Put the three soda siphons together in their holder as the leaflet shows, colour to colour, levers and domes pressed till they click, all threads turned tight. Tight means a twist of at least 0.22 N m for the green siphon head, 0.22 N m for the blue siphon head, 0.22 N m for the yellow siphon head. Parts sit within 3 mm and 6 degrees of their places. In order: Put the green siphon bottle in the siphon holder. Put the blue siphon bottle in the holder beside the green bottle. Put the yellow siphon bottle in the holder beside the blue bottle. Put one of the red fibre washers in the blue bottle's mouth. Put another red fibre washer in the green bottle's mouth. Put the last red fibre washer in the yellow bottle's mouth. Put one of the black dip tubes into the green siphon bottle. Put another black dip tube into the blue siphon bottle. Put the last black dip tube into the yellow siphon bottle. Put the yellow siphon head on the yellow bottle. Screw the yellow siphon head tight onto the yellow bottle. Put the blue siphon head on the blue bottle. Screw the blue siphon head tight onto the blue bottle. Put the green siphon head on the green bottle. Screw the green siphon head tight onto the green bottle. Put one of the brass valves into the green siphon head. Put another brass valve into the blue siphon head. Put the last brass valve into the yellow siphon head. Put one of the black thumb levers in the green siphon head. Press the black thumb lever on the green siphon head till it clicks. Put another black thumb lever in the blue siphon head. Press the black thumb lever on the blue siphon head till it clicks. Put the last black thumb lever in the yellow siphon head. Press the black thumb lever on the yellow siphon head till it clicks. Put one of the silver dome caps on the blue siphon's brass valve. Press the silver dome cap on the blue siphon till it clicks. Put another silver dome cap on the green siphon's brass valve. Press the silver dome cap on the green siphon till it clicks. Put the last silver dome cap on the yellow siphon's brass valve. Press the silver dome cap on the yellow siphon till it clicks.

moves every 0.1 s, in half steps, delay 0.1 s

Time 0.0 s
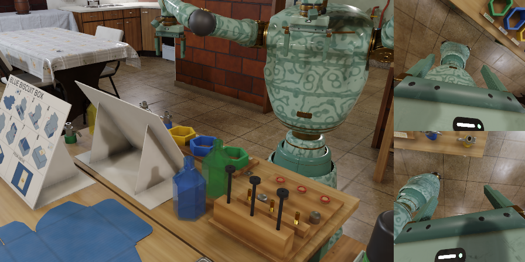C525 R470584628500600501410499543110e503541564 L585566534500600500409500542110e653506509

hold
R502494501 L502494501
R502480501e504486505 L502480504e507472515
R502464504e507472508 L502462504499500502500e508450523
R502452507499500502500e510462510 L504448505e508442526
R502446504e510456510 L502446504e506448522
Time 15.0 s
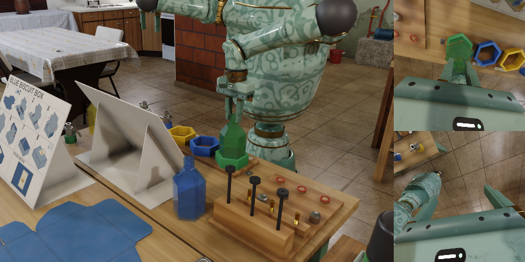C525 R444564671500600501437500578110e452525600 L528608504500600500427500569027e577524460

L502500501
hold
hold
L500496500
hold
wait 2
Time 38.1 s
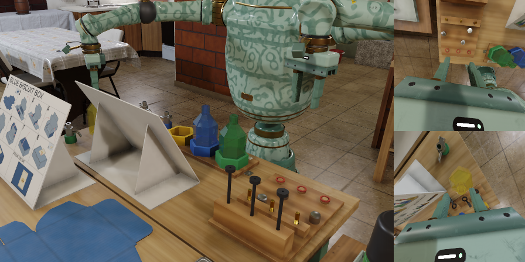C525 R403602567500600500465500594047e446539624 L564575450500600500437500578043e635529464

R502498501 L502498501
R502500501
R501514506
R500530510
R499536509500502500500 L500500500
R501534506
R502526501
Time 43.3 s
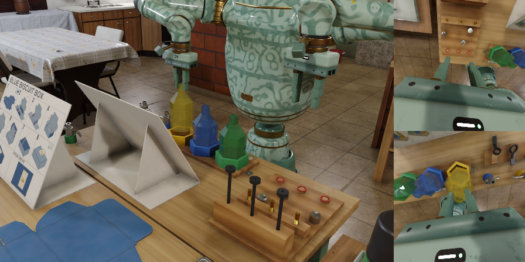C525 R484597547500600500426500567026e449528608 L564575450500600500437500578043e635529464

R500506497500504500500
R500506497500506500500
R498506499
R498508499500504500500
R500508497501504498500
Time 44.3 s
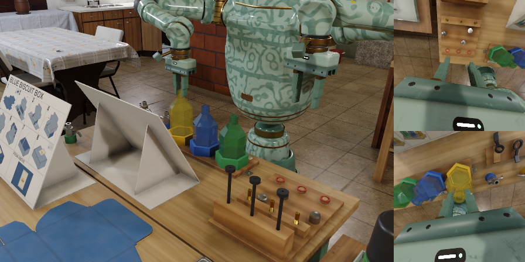C525 R484602546500600501430500572026e449532607 L564575450500600500437500578043e635529464

R502506501
R502508501
R502508501
R500506500
R502506501
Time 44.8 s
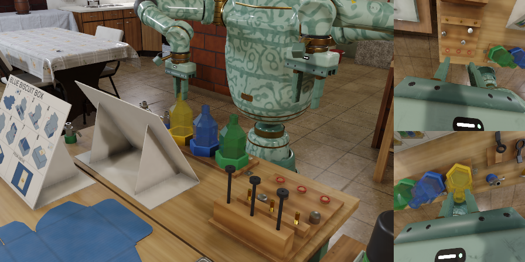C525 R484605546500600501430500572026e449534606 L564575450500600500437500578043e635529464

R502508501
R502508501
R500506500
R500502500
R502500501
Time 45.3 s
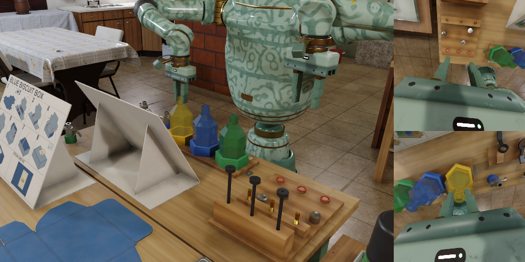C525 R484608546500600501430500572026e449535606 L564575450500600500437500578043e635529464

hold
hold
hold
R500500500500502500517
hold
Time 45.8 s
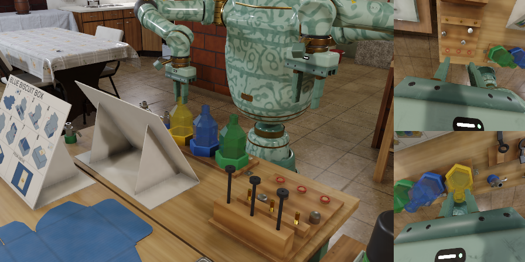C525 R484608546500600501430500572026e449536606 L564575450500600500437500578043e635529464

hold
hold
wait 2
R500476503 L509518501
R498454506 L519540501500498500500
R490442517 L529566501500494500500
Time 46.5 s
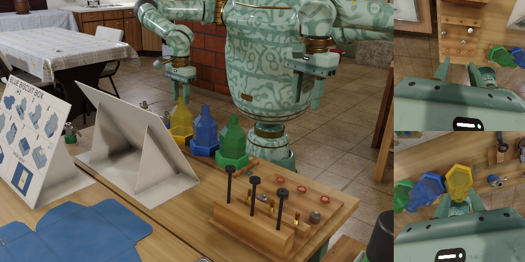C525 R484607546500600501431500572043e449534606 L564576450500600500437500578043e635530464

R475444534 L536584499500494500500
R454452556500502500500e488482581 L539594501500494500500
R440464575 L540596502497494500500
R434470583500502500500 L540594502497494500500
R436470584500504500500 L540594499500494500500
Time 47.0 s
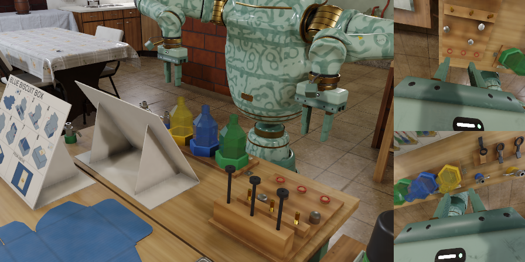C525 R475593557500600500432500573043e447528623 L574599450500600500433500574043e644540468

R436470584 L540594499500494500500
R433470585502502501500 L540596499500494500500e516506509
R433470585502504501500 L537592500499494502500e506500502
R433472585 L532586501499494502500e498500496
R433472585502504501500 L522572501e490502490
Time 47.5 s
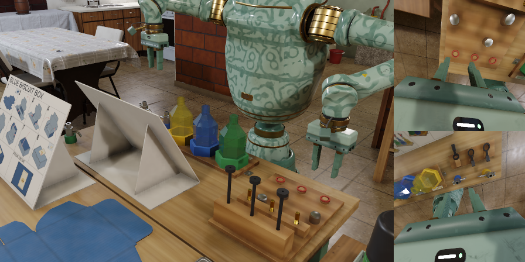C525 R457585579501600499434501575043e451528651 L584625450500600500429500571043e648543471

R434470583 L510552500
R434470583 L506532499
R438472578503502500500 L503518500
R450478565503504500500 L502508501500498500500
R462484549
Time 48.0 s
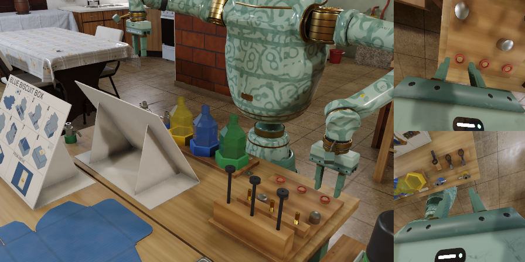C525 R440578601501600499435501576043e459531670 L588638450500600500428500569043e646543469

R475490531 L500498500
R485494517
R494496508
hold
hold
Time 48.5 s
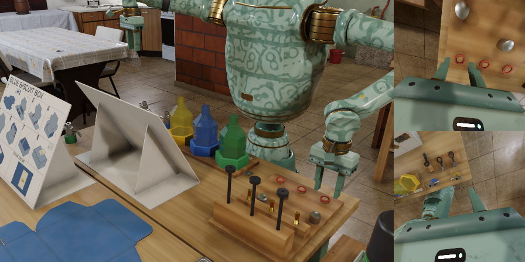C525 R434575609501600500436501577043e462532674 L588638450500600500428500569043e645543469

hold
L500508500
R500500500 L498516499500502500500
L497520500
L499518502
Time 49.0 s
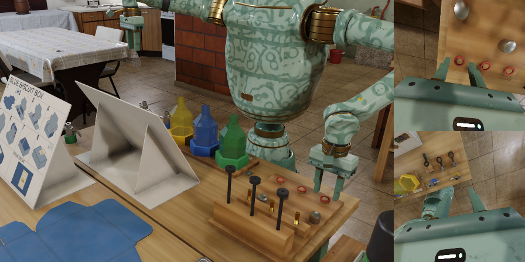C525 R434575609501600500436500577043e462532674 L587641450500600500428500569043e644543468

L502514501
L500508500
L500504500
hold
hold
